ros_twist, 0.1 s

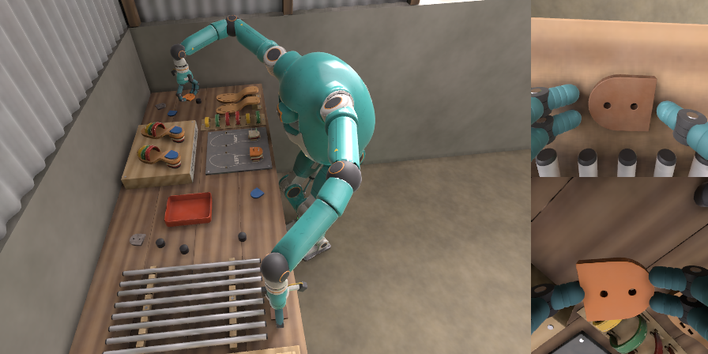R 451 -497 115, 0 0 -100, -84 -55 0, 49, tips 0 -35 132, 12 30 130, -12 31 131. L 514 624 10, 0 3 -100, 36 93 3, 62, tips 0 39 138, 12 -40 139, -12 -39 138. Base. Camera 676 976 956, -27 -65 -71, -90 43 -4

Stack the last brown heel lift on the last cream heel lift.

right_twist: {linear: {x: 0.000, y: 0.000, z: 0.000}, angular: {x: 0.00, y: 0.00, z: 0.00}}
right_gripper: {position: 0.034}
right_thumb: {thumb_x: 0.000, thumb_y: 0.000, thumb_z: 0.000}
right_index: {index_x: 0.000, index_y: 0.000, index_z: 0.000}
right_middle: {middle_x: 0.000, middle_y: 0.000, middle_z: 0.000}
left_twist: {linear: {x: 0.002, y: 0.007, z: -0.022}, angular: {x: 0.00, y: 0.00, z: 0.00}}
left_gripper: {position: 0.054}
left_thumb: {thumb_x: 0.000, thumb_y: -0.012, thumb_z: -0.008}
left_index: {index_x: 0.000, index_y: 0.020, index_z: -0.039}
left_middle: {middle_x: 0.000, middle_y: 0.020, middle_z: -0.039}
cmd_vel: {linear: {x: 0.000, y: 0.000}, angular: {z: 0.00}}
